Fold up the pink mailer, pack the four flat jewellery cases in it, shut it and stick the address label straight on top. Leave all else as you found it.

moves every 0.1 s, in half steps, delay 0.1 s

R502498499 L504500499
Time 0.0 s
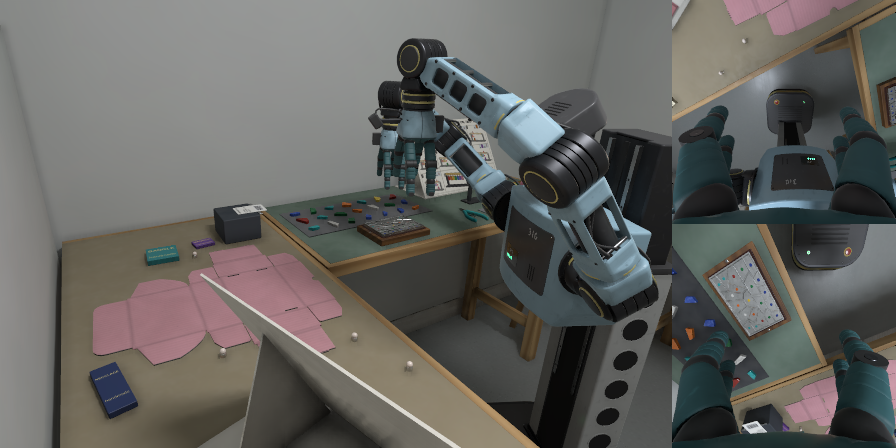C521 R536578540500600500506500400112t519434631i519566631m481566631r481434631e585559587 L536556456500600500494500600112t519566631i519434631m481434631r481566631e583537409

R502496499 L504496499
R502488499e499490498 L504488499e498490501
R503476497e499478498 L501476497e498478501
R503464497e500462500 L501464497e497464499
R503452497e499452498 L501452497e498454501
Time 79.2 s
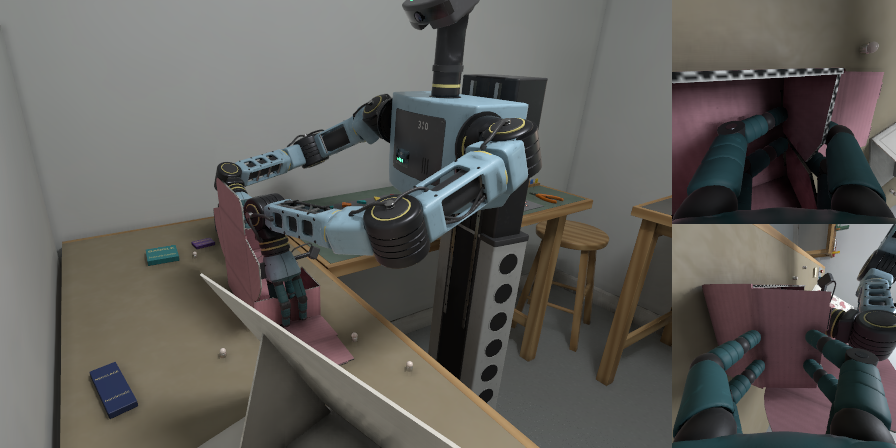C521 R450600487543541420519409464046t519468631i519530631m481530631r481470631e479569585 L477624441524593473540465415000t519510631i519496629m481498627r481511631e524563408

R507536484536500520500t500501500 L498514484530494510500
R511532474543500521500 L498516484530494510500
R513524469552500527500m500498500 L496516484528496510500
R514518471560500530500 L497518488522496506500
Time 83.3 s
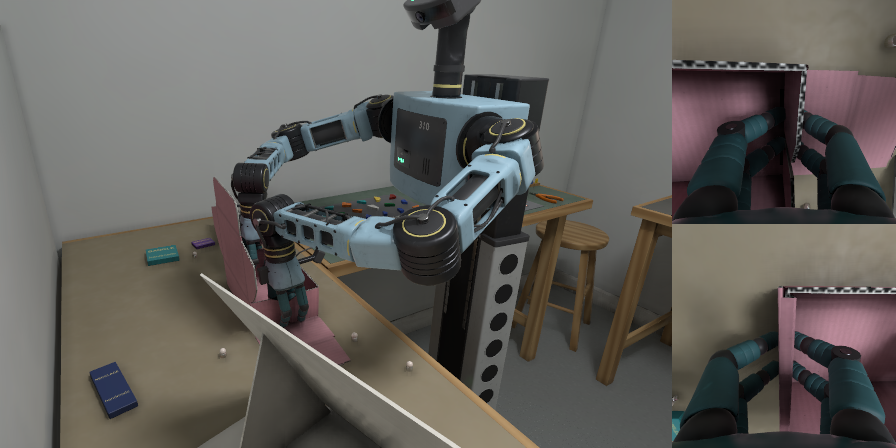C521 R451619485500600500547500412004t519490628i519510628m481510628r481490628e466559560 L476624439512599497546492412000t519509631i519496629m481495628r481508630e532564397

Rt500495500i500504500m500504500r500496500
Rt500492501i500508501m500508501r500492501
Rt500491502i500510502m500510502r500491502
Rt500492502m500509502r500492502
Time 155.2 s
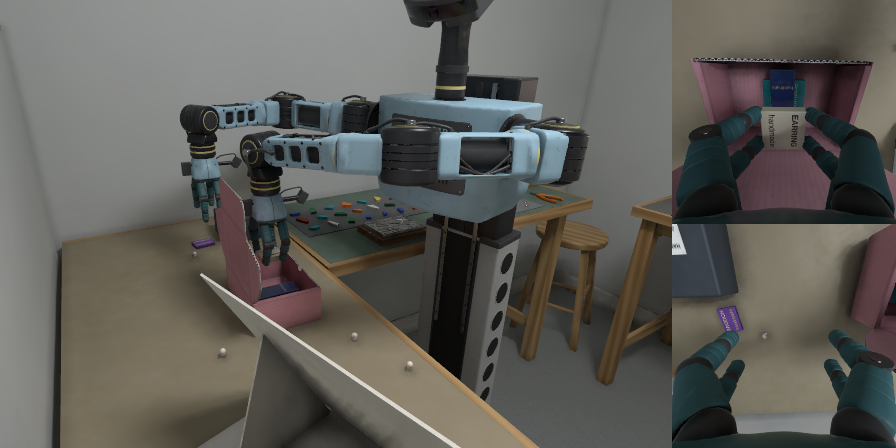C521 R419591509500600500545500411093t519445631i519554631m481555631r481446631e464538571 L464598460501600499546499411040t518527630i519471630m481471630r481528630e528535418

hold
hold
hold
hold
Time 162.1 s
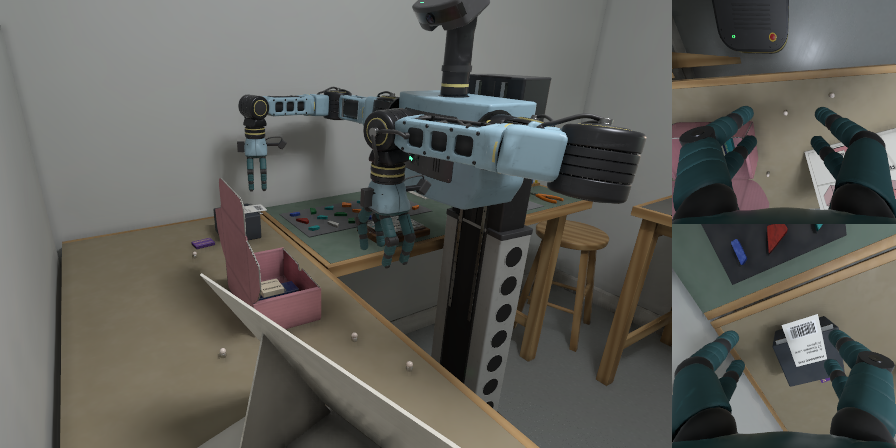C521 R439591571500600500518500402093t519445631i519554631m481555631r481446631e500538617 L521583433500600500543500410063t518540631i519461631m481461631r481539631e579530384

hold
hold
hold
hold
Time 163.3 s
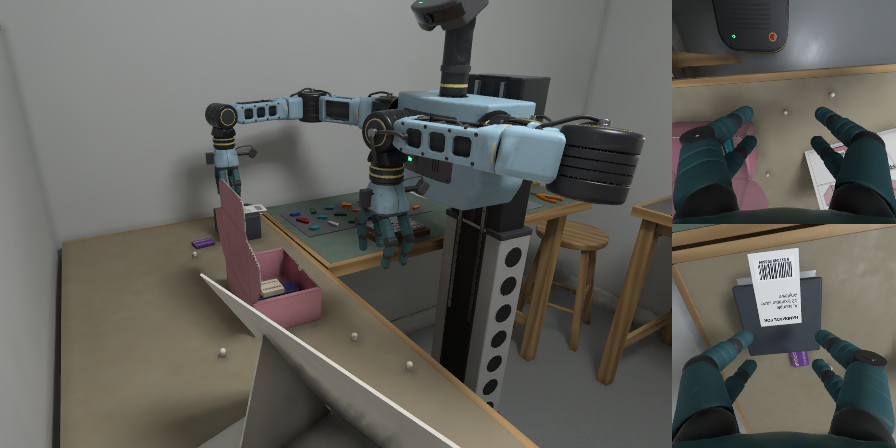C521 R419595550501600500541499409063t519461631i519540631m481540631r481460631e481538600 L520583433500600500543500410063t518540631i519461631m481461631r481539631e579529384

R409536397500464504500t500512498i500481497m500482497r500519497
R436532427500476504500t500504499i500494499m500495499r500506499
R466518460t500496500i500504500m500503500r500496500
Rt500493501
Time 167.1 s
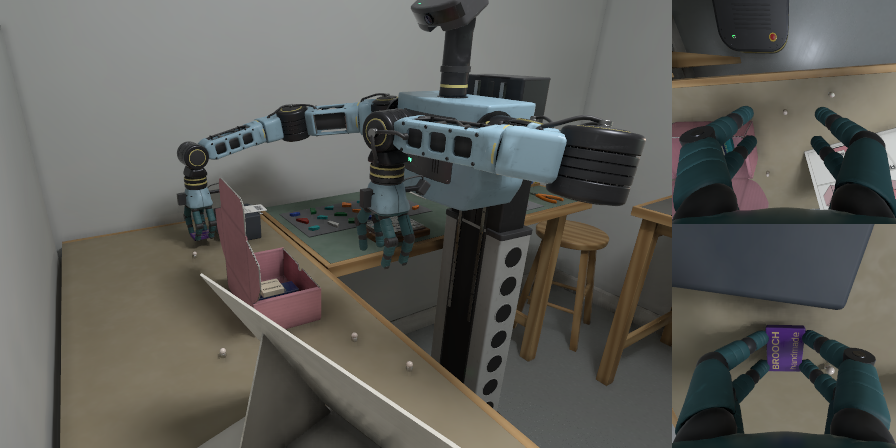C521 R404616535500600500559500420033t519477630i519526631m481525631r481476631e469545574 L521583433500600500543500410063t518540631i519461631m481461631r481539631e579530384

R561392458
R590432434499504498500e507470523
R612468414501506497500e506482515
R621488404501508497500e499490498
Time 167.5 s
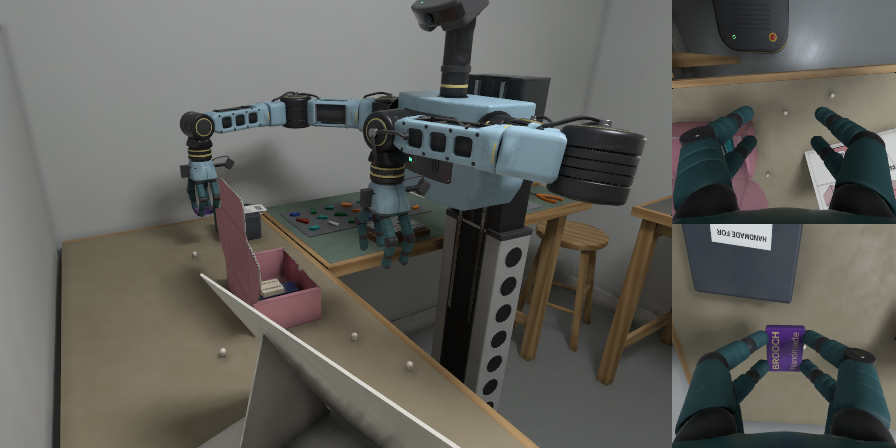C521 R412597529499600500559501419033t519477630i519526631m481525631r481476631e470538580 L521583433500600500543500410063t518540631i519461631m481461631r481539631e579530384

R621496393499508498500e495492483
R613496385499506498500
R603498376499506498500
R596500370499508498500
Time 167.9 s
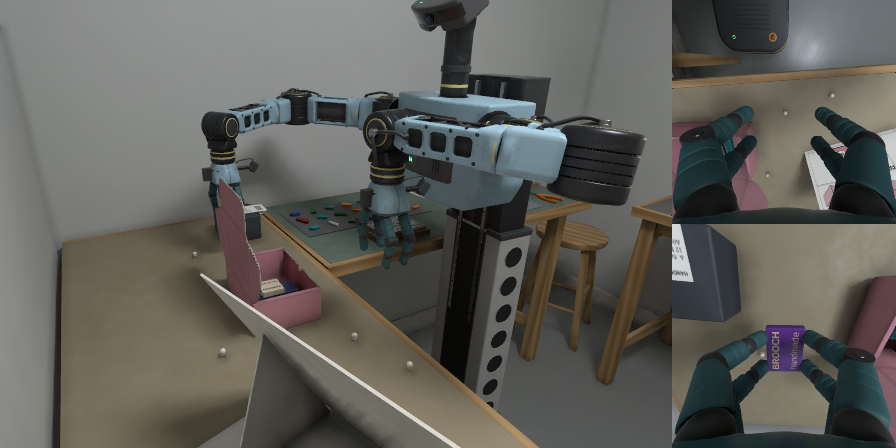C521 R431596512499600500555501416033t519477630i519526631m481525631r481476631e470536578 L521583433500600500543500410063t518540631i519461631m481461631r481539631e579530384

R593500367499508498500
R596500370499508498500e488500401
R600498373497508499500e494498399
R600500373497508499500e501498390
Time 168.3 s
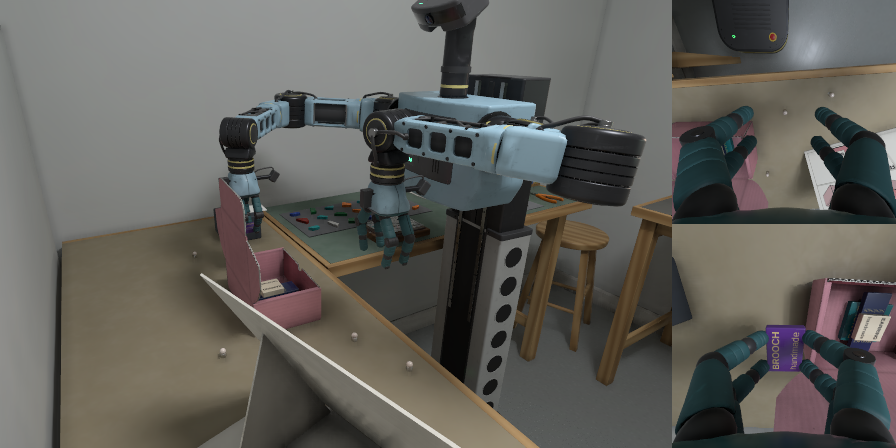C521 R446596491499600501551501414033t519477630i519526631m481525631r481476631e467537564 L521583433500600500543500410063t518540631i519461631m481461631r481539631e579530384

R588504370497508499500e509504384
R565510362497508499500e521510364
R540512380e526512382
R523510424498504501500e521510423
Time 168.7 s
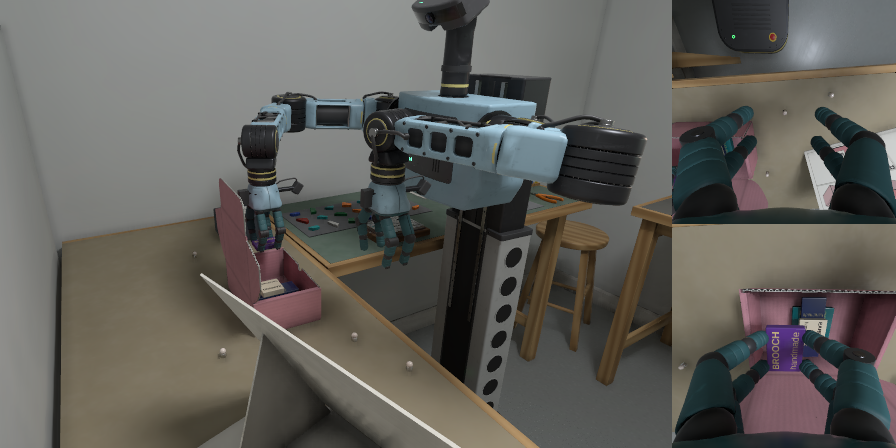C521 R461596469500600501547501412033t519477630i519526631m481525631r481476631e468536545 L521583433500600500543500410063t518540631i519461631m481461631r481539631e579529384

R511504468e511504468
hold
hold
hold
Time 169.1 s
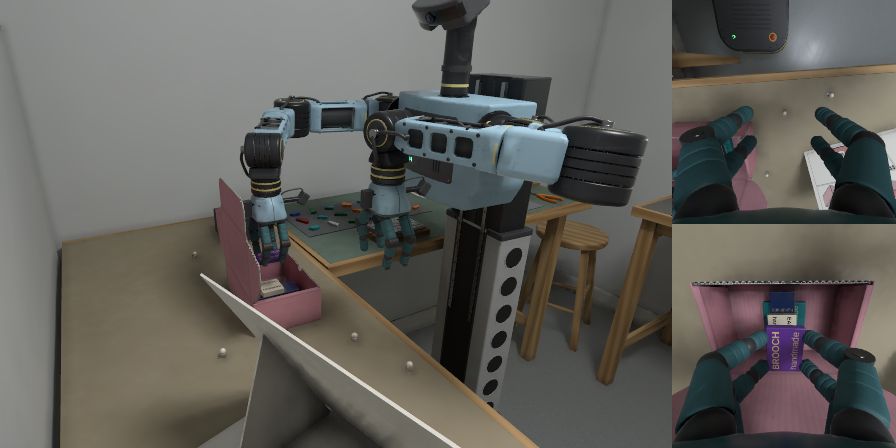C521 R464598459500600501545501411033t519477630i519526631m481525631r481476631e471537535 L521583433500600500543500410063t518540631i519461631m481461631r481539631e579529384

hold
hold
hold
R500498504
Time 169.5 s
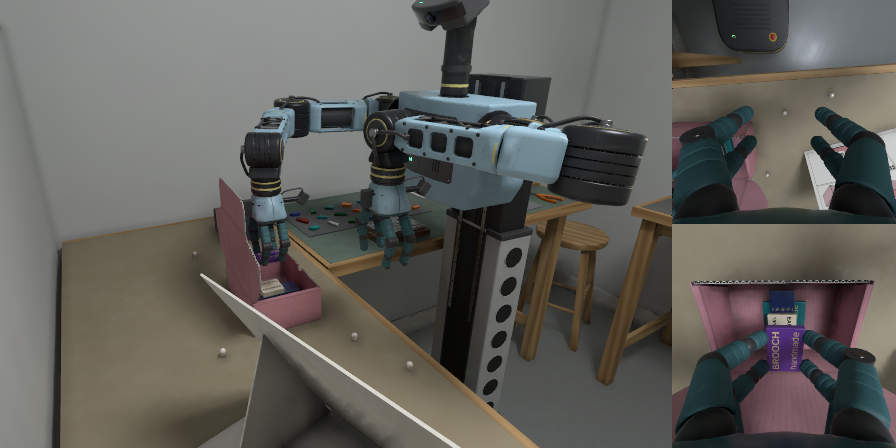C521 R464598459500600500545501411033t519477630i519526631m481525631r481476631e470537535 L521583433500600500543500410063t518540631i519461631m481461631r481539631e579529384

hold
Rt500524490i500458478m500459478
hold
R501500504
hold
R501506504
R501536502
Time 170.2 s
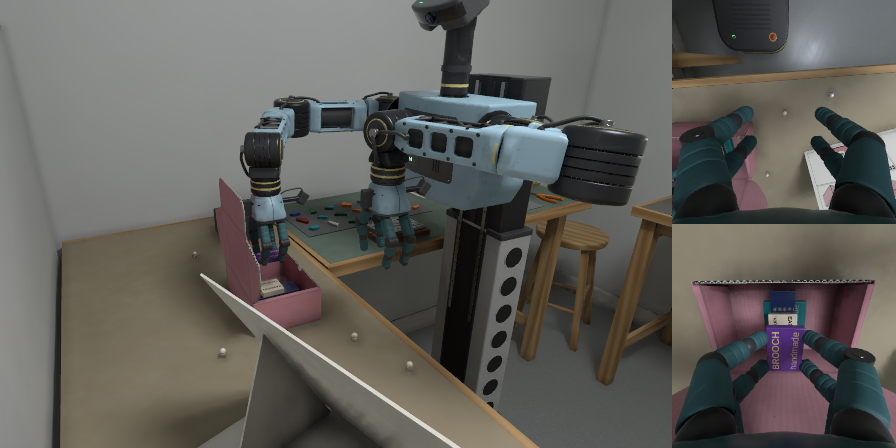C521 R463598459500600500545500411033t519477630i519526631m481525631r481476631e470537535 L521583433500600500543500410063t518540631i519461631m481461631r481539631e579529384

R503568501
R503576501
R501564504
R501548504
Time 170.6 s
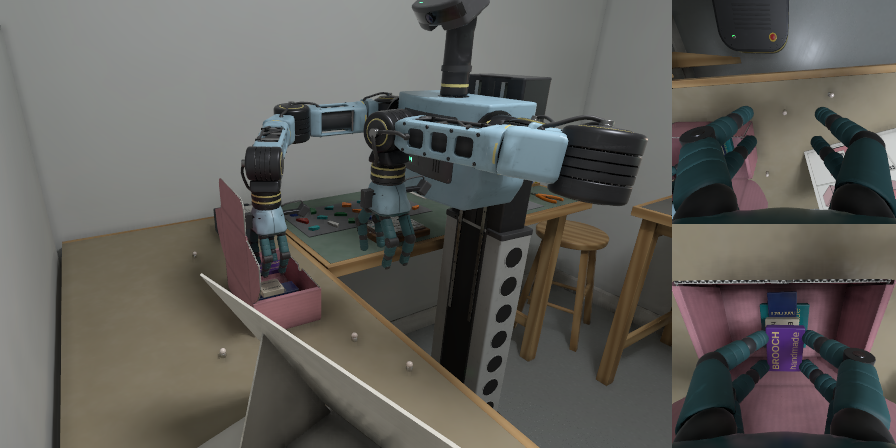C521 R464606459500600501545501411033t519477630i519526631m481525631r481476631e471542535 L521583433500600500543500410063t518540631i519461631m481461631r481539631e579529384

R501538504
R503526503
R501512502
hold
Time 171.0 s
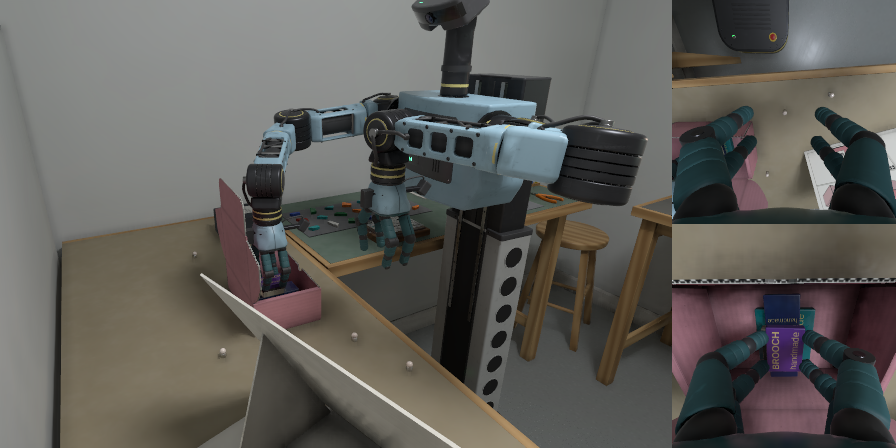C521 R464613459500600501545501411033t519477630i519526631m481525631r481476631e471545534 L521583433500600500543500410063t518540631i519461631m481461631r481539631e579529384

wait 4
R501498504
hold
hold
Rt500518493i500467485m500467485r500531486
Rt500506498i500488497m500488497r500511497
Rt500499500i500501500m500501500r500499500
Rt500497500i500503500m500503500r500497500
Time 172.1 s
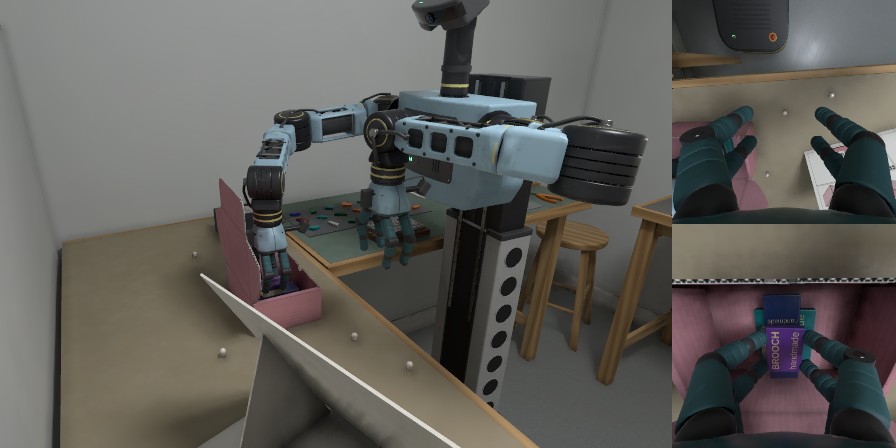C521 R464614459500600500545500411035t519475630i519527631m481525631r481474631e471546534 L521583433500600500543500410063t518540631i519461631m481461631r481539631e579529384

Rt500496500i500505500m500505500r500496500
Rt500491501i500509500m500509500r500491500
Ri500506500m500507500
Rr500495500
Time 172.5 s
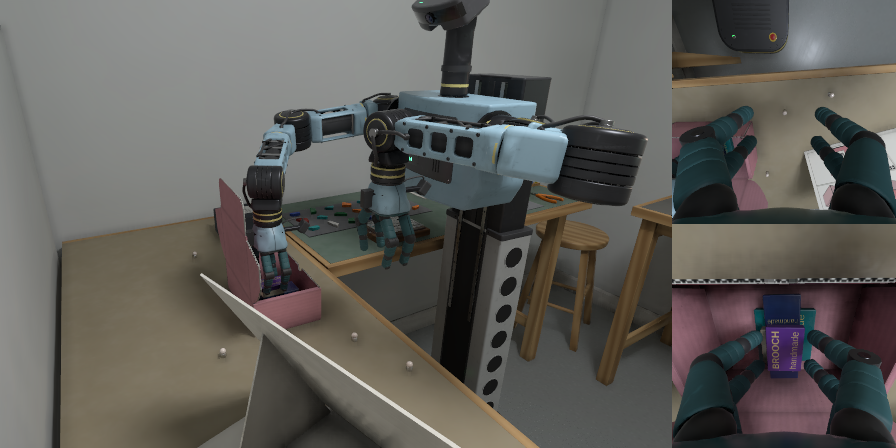C521 R464614459500600500545500411045t519470630i519532631m481531631r481470631e471546534 L521583433500600500543500410063t518540631i519461631m481461631r481539631e579529384

hold
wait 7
R501494504
R501464504
R502432506e495464504
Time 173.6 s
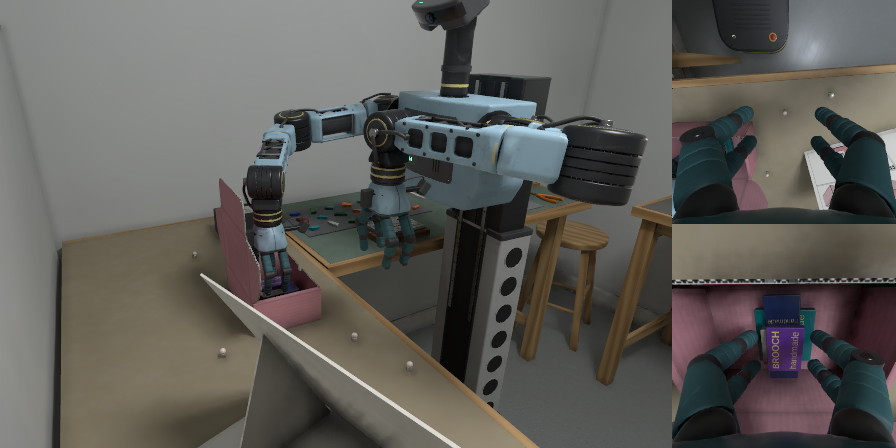C521 R464613459500600500545501411054t519465631i519535631m481535631r481465631e471546534 L521583433500600500543500410063t518540631i519461631m481461631r481539631e579529384

R505406517500496500500e490450519
R508400536500488500500
R512406562500478500500
R516414586499470498500
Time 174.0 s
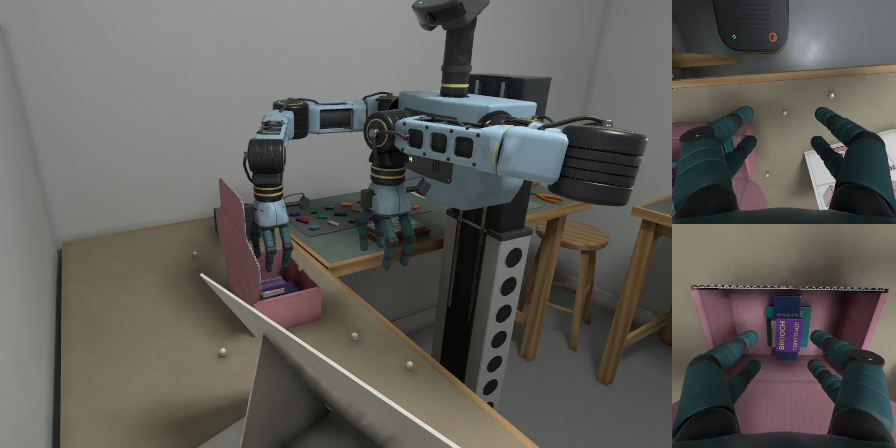C521 R464601461499600500547500412054t519465631i519535631m481535631r481465631e470539538 L521583433500600500543500410063t518540631i519461631m481461631r481539631e579529384

R520422604501466497500
R521428606502466499500
R516450578502474499500
hold
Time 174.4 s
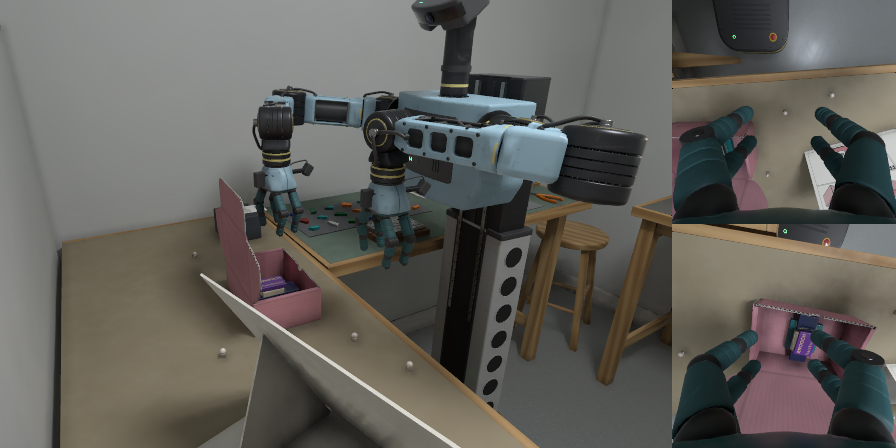C521 R467586478499600499564500423054t519465631i519535631m481535631r481465631e467533553 L521583433500600500543500410063t518540631i519461631m481461631r481539631e579529384

hold
hold
hold
hold
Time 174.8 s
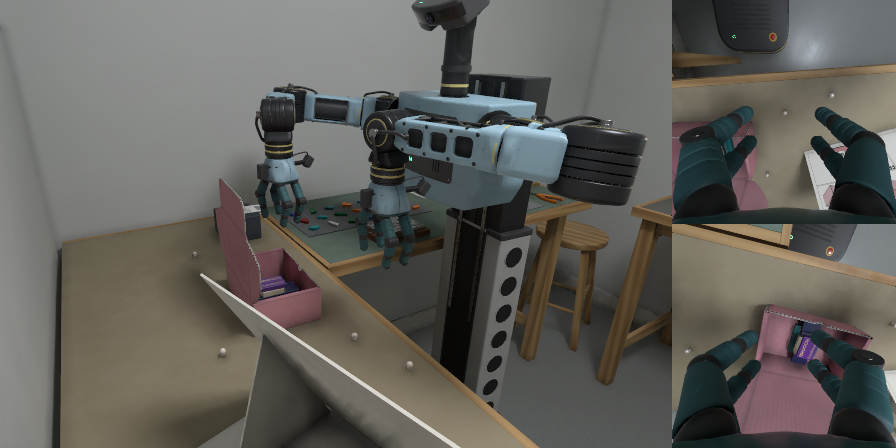C521 R468584481500600500567500426054t519465631i519535631m481535631r481465631e467532558 L521583433500600500543500410063t518540631i519461631m481461631r481539631e579529384

R503494503e500492496 L503494503
R501480504e501476497 L501480502e498482501
R501464502e501462497 L501462502e498468501
R501450502e501454497 L501450502e498458501
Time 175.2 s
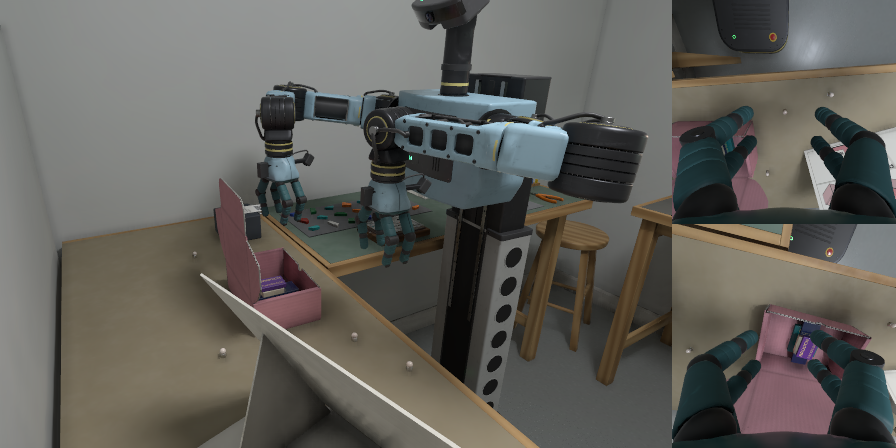C521 R468583481500600500567500426054t519465631i519535631m481535631r481465631e467531558 L521581433500600500543500410063t518540631i519461631m481461631r481539631e579529384

R501446504e501454497 L503446503e498456501
R503454503e499458498 L503456501e498458501
Re499468498 L501472502e497466499
hold
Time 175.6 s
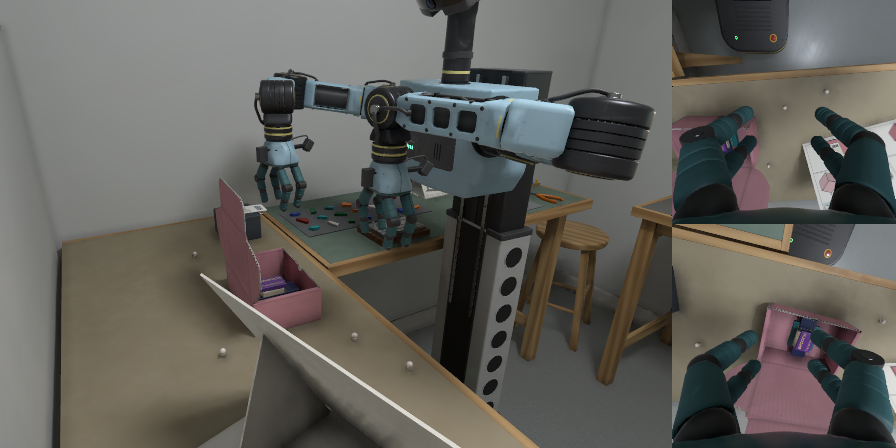C521 R468574481500600500567500426054t519465631i519535631m481535631r481465631e467523558 L521573433500600500543500410063t518540631i519461631m481461631r481539631e579522384

R501498502
hold
hold
hold
hold
